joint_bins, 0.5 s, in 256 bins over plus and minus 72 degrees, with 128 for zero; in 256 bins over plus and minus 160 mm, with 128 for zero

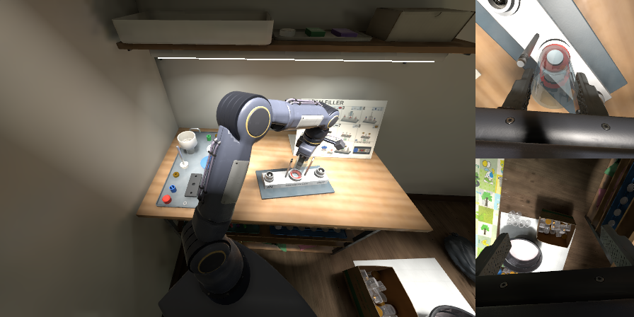R joints -20 -8 -25 102 -24 85 26, 326 -345 242, 0 0 -100, 47 88 0, 110. L joints -18 35 -8 77 -16 72 110, 535 157 147, 0 0 -100, -100 -7 0, 49. Torso joints 454. Base. Head 43 47. Camera 31 53 647, 50 46 -73, 68 -73 0

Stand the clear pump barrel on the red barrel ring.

128 128 128 128 128 128 128 255 129 129 128 129 129 127 128 108 128 128 128 128 128 128
